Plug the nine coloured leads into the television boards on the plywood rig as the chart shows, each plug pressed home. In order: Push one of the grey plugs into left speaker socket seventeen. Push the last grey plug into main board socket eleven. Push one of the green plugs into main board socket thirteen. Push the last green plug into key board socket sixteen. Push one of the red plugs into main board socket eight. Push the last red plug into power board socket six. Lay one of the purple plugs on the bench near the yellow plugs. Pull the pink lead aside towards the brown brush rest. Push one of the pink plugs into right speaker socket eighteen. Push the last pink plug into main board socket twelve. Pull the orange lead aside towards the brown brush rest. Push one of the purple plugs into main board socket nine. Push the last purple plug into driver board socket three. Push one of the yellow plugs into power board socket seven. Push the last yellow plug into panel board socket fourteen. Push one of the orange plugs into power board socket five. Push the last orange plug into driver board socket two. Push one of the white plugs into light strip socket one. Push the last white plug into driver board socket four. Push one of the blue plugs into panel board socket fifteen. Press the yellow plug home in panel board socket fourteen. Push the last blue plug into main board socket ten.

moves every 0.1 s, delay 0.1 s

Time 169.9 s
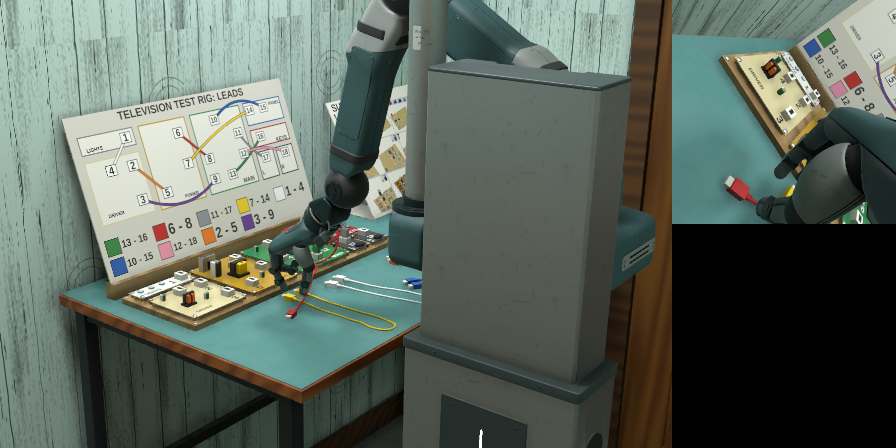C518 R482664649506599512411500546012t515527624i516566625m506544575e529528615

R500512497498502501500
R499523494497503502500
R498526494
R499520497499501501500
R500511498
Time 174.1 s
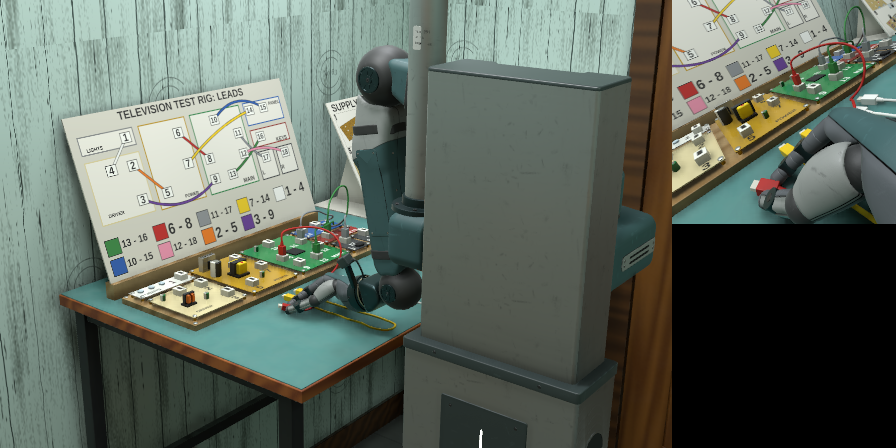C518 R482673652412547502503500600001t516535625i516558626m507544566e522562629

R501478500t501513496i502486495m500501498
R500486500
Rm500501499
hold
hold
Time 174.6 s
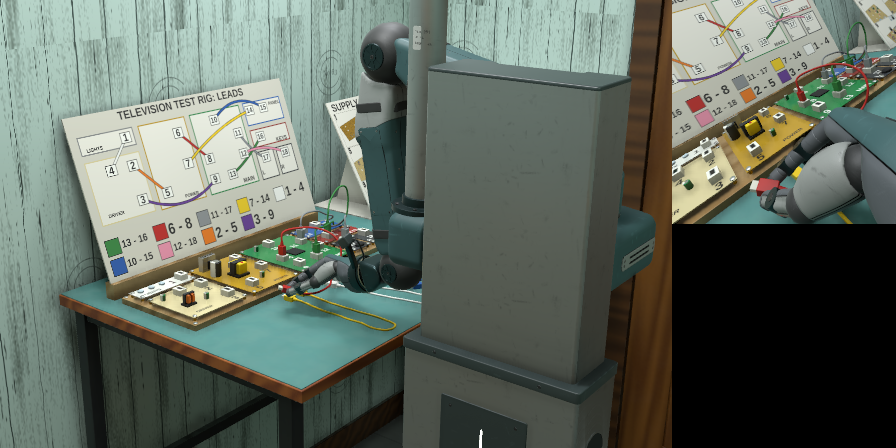C518 R482666652412547502503500600002t515535625i517558626m507545563e523556628

R497484520500500490500
R495469539500499480500
R495459549500498475500t501515495
R496460549500495474500t502516495i502484494
R495460551501492474500t502518494i502482493
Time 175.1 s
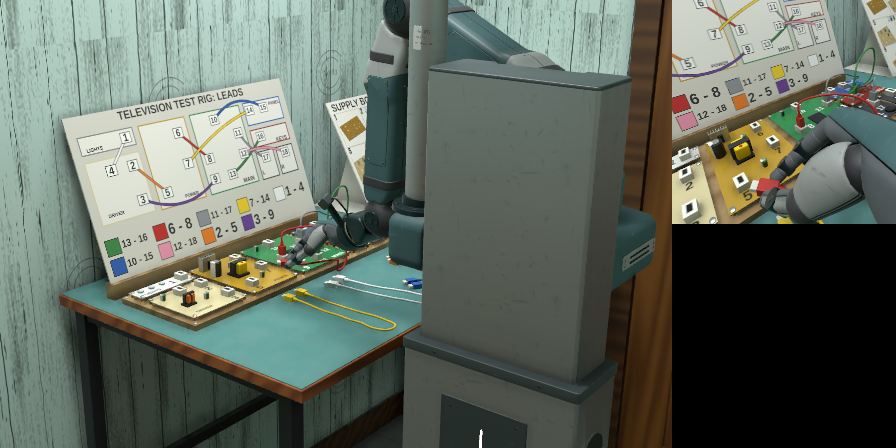C518 R480653670430571500500500600002t515535625i517558626m507545563e535533625

R495460552502490474500t502519493
R495461551503486474500
R495462550504483475500
R495463550506479475500
R495463549508476476500
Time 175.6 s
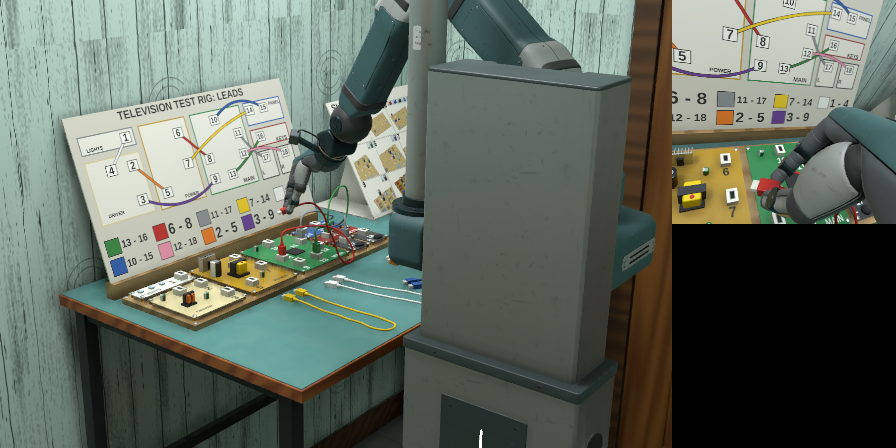C518 R479634696470595492473500596001t515535625i516558626m507545563e544523624

R495463548510473477500
R495466544511473479500
R497478528508482487500
R499492511504493495500
hold
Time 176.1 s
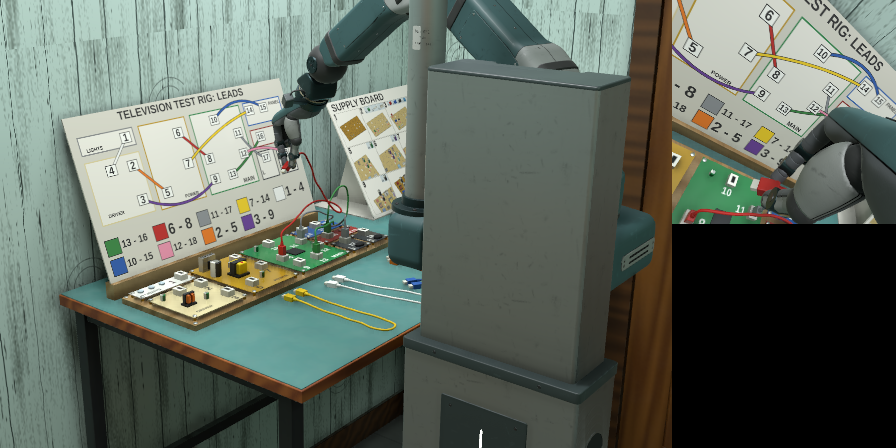C518 R478621713500600500441500581001t514535624i516558626m507545563e544528628

R501500500
hold
hold
B498500500
B487500500
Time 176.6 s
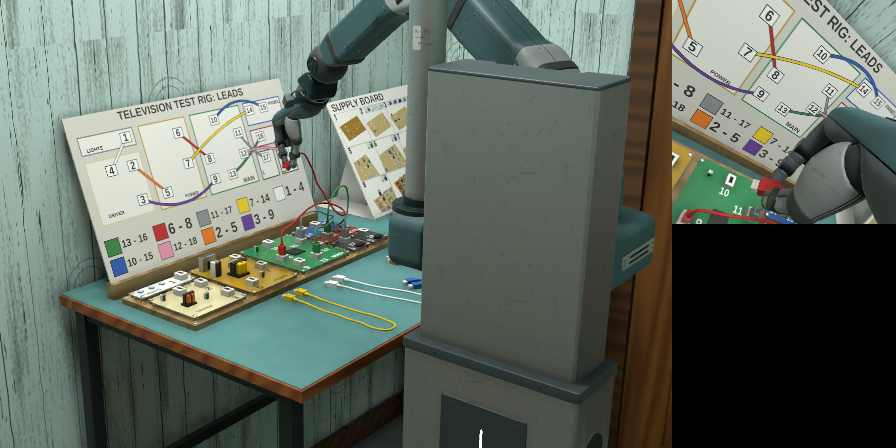C518 R478622713500600500442500581001t514535624i516558626m507545563e544528628

B471500500
B458500500
B453500500
B457500500
R502500502500500500500 B470500500
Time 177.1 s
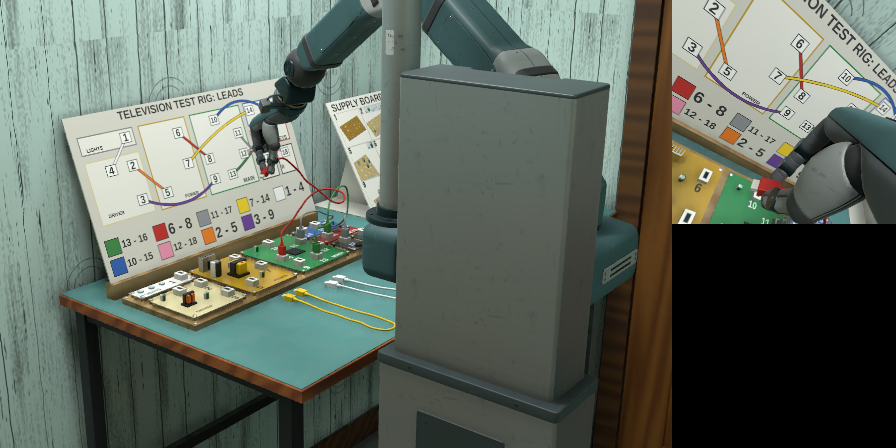C518 R465621698500600500442500581001t514535624i516558626m507545563e531528614

R501500501
hold
hold
hold
hold
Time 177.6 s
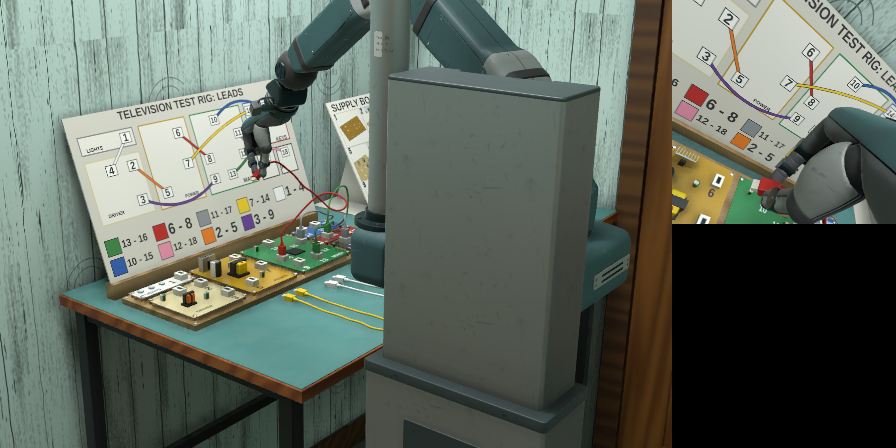C518 R463622696500600500441500581001t514535625i516558626m507545563e529528611

hold
hold
hold
hold
hold
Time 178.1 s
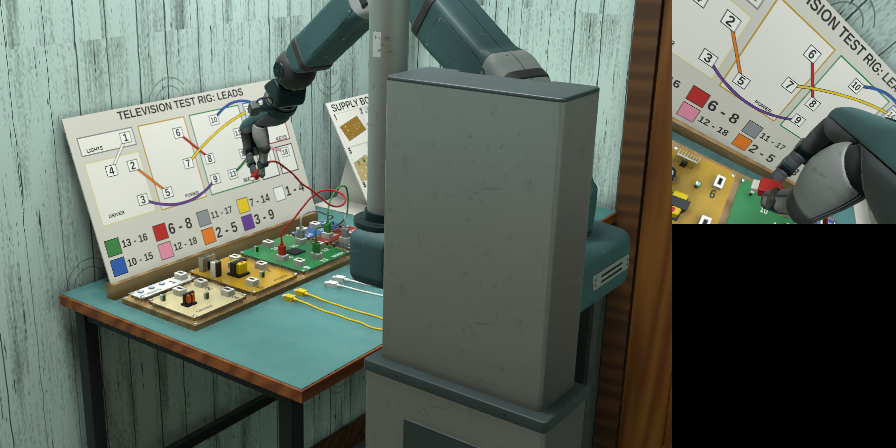C518 R463622696500600500441500581001t514535625i516558626m507545563e529528611

hold
R495519511503497499500
R489539521506494498500
R487551526508493498500
R487548524508493498500
R489544519507494499500
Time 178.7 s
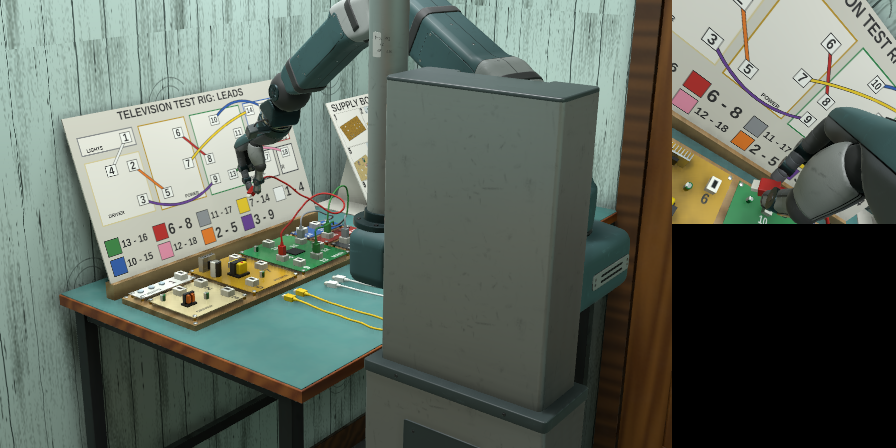C518 R460637704502600508435496576001t515535625i516558626m507545563e524543619

R490541515506495499500
R491537510504497500500
R492533505502498500500
R493530501
R495528500501499500500
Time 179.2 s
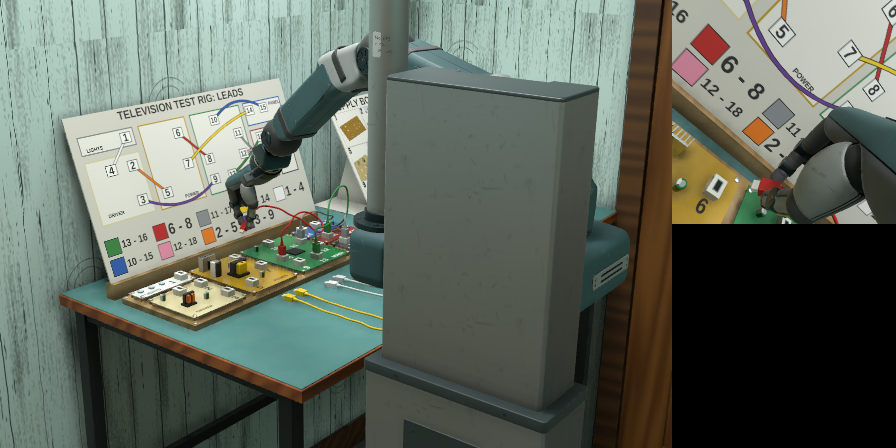C518 R455656710503599514430492571001t515535625i516558626m507545563e520562624

R497518500
hold
hold
hold
hold
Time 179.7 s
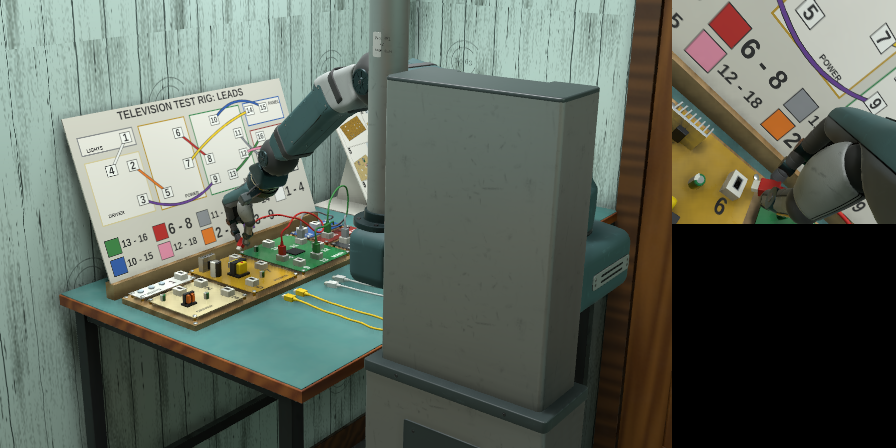C518 R454662710503599515430492571002t515535625i516558626m507545563e520566624

hold
R501503500t501517494
R502506501
R501509501t500515495i502484494
R500507500
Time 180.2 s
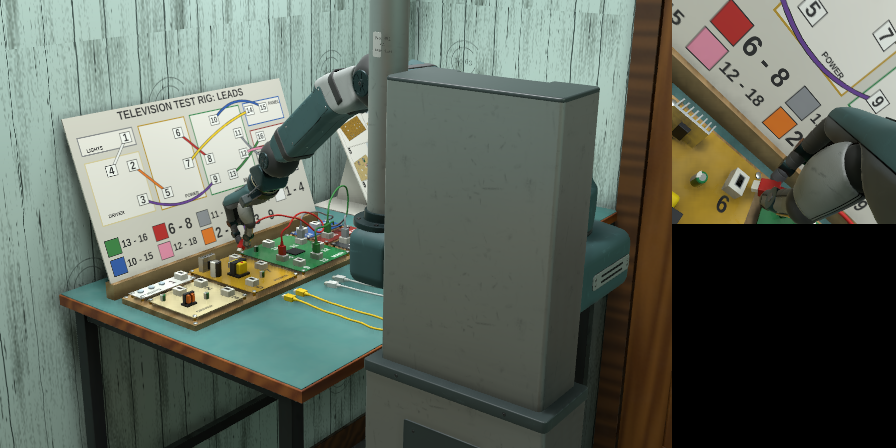C518 R454664711503599515430492571002t515535625i516558626m507545563e520567624

R499503497501500501500t501514495i503485494
R497499495
R496498494500499500500i503486495
R496498494
R498497496
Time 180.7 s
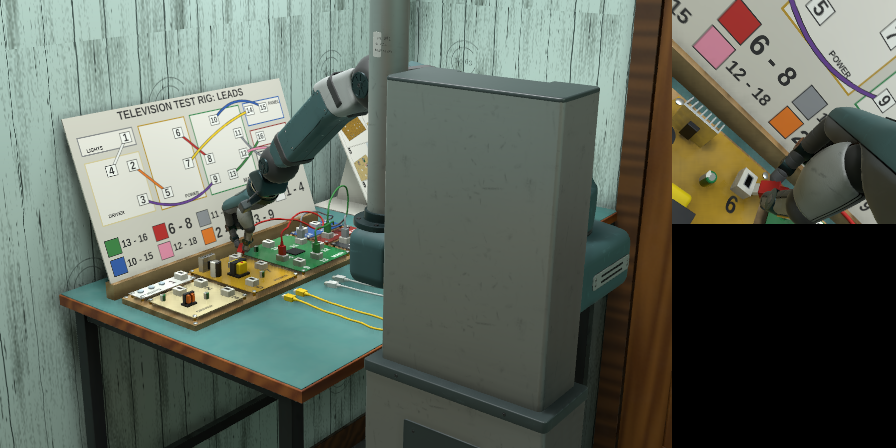C518 R453665709503599515429491570002t514534625i517557626m507545563e519567624

R499495498
R500492499
R499491498
R499494496
R498496494500499500500
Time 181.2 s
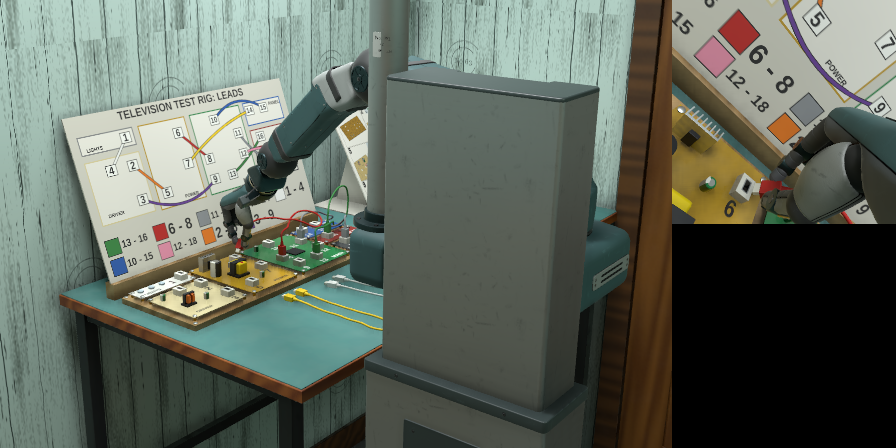C518 R453661708502599515429491570002t514534624i517558626m507545563e519563623

R499498495
hold
hold
hold
Rt503514496i501487495
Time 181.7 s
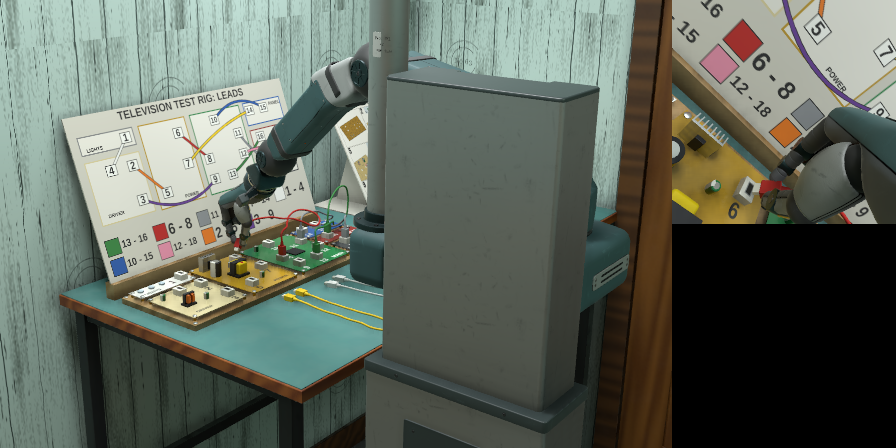C518 R452661707502599515429491569002t514534624i517558626m507545563e519562623

hold
R499502500
R499504500499500499500
R499505501
R499505502
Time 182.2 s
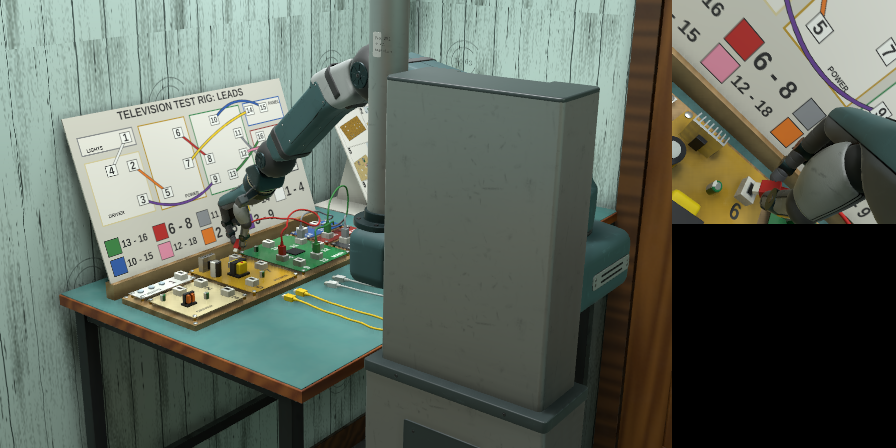C518 R452662707503599514429492569002t515534625i517558626m507545563e518564623

R499504502
R499503502
R499502500
R500501498
R499500496
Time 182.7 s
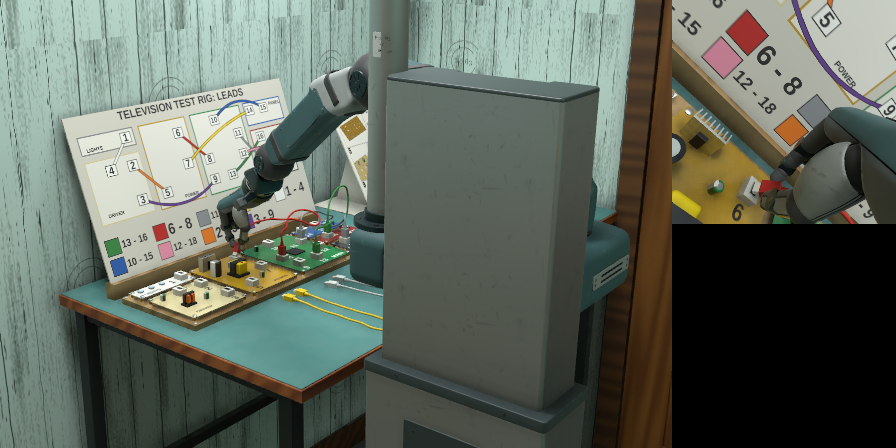C518 R451664707503599514428492569002t515534625i517558626m507545563e518566623

R497499496500499500500
R496499495
R496500495
R496501494500499500500
R496502494
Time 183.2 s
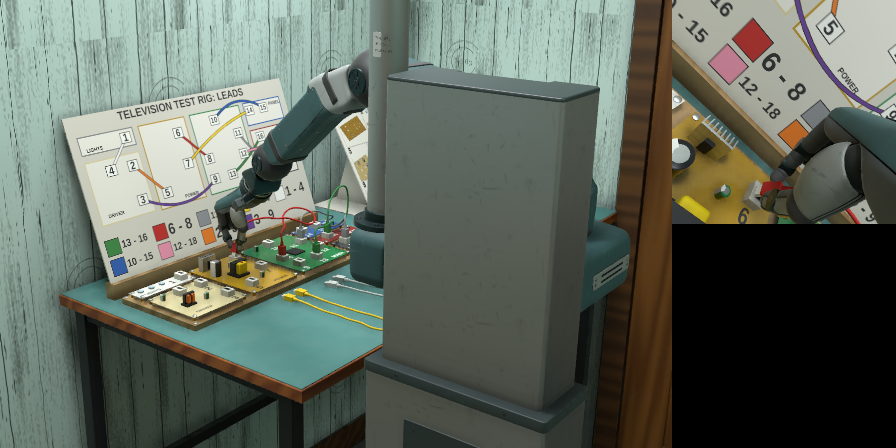C518 R450663705503599514428492569002t514534625i517558626m507545563e517565622

R497501497
R499500500
R501500501
R503500501
hold
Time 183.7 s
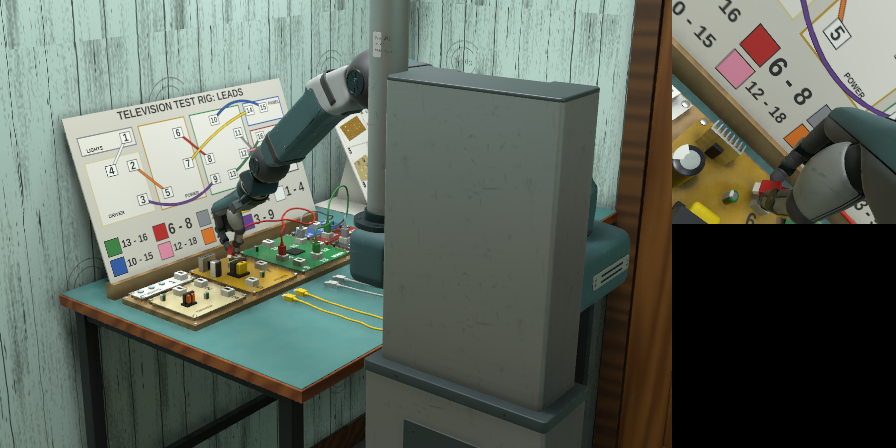C518 R449664704503599514427492568002t515534625i517558626m507545563e517565622

hold
R499500500
hold
R500500500
hold
